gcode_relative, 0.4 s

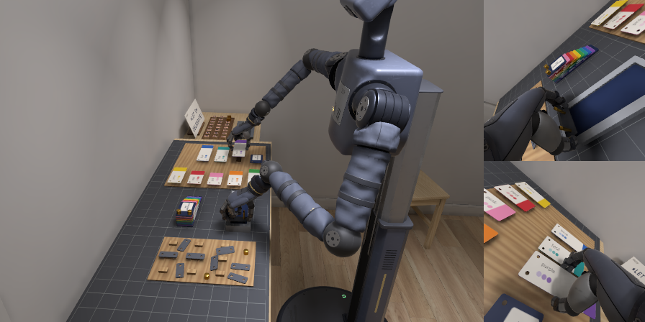R 450 -469 59, 0 0 -100, 100 -4 0, 55, tips 14 12 124, 24 82 126, 6 82 125, -10 41 60, -22 41 55. L 432 72 52, 0 0 -100, -100 5 0, 55, tips 15 -12 124, 23 -81 126, 6 -82 125, -10 -42 60, -22 -40 54. Base. Camera 390 1066 802, 3 -88 -47, -100 -3 0

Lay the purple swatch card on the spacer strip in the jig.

T1 G91 G1 X0.0 Y0.0 Z0.0 A0.0 B0.0 C0.0 S40.0
T2 G91 G1 X0.2 Y-0.1 Z-2.0 A0.0 B0.0 C0.0 S40.3
T2 M100 (thumb) 1.0 -0.1 0.3
